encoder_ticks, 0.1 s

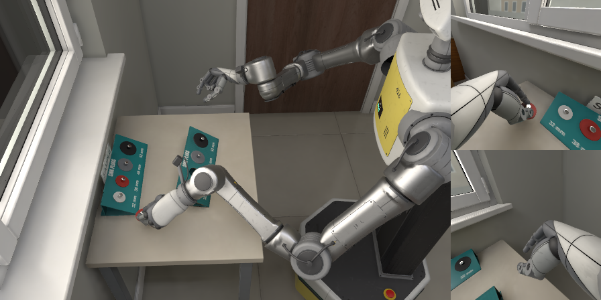R joints 34 37 -41 119 -3 -86 122, 691 -175 926, 61 42 -67, 62 -78 8, 14, tips 15 30 134, 16 72 136, 7 47 80, -11 43 71. L joints 35 27 -25 91 -4 -77 112, 801 285 870, 63 -30 -72, -44 -90 -1, 0, tips 17 -39 134, 18 -63 135, 7 -49 69, -11 -46 61. Torso joints 648. Base. Camera 500 881 1838, 7 -66 -75, -99 -10 -1
2434,2467,1577,3406,2013,1065,3438,14,15,30,134,16,72,136,7,47,80,-11,43,71,2450,2359,1759,3089,2003,1175,3325,0,17,-39,134,18,-63,135,7,-49,69,-11,-46,61,648,0,0,2048

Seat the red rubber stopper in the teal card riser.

2435,2467,1577,3407,2014,1063,3437,14,15,30,134,17,72,135,7,48,80,-11,43,71,2448,2361,1748,3172,1996,1123,3326,0,18,-49,131,19,-53,132,7,-49,68,-11,-46,61,647,0,0,2048
